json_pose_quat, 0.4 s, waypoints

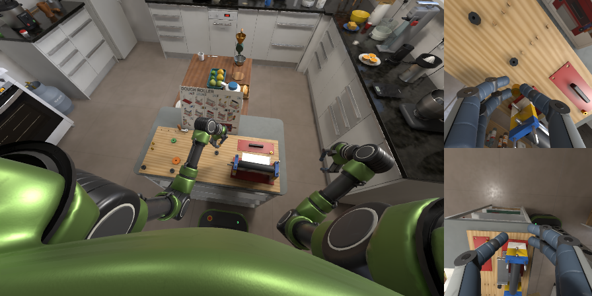R 425 -440 1163, 0 -1 -100, -99 -14 0, 31, tips 0 -25 145, 12 24 147, -12 24 146. L 525 80 1070, 1 1 -100, 62 -78 0, 13, tips 0 11 146, 12 -22 146, -12 -16 148. Base. Head 8 62. Camera 97 7 1825, 46 6 -88, 13 -99 0
{"right": {"position": [0.425, -0.440, 1.163], "rotation": [0.001, 0.754, -0.657, 0.002], "gripper": 0.031, "thumb": [0.000, -0.025, 0.145], "index": [0.012, 0.024, 0.147], "middle": [-0.012, 0.024, 0.146]}, "left": {"position": [0.525, 0.080, 1.070], "rotation": [0.001, -0.944, -0.330, -0.006], "gripper": 0.013, "thumb": [0.000, 0.011, 0.146], "index": [0.012, -0.022, 0.146], "middle": [-0.012, -0.016, 0.148]}, "base": [0.000, 0.000, 0.000], "head": [0.133, 1.081]}

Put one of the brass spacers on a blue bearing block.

{"right": {"gripper": 0.032}, "left": {"position": [0.464, -0.027, 1.107], "rotation": [-0.002, -0.985, -0.171, 0.001], "gripper": 0.000, "thumb": [0.000, 0.008, 0.145], "index": [0.012, -0.023, 0.146], "middle": [-0.012, -0.011, 0.146]}}
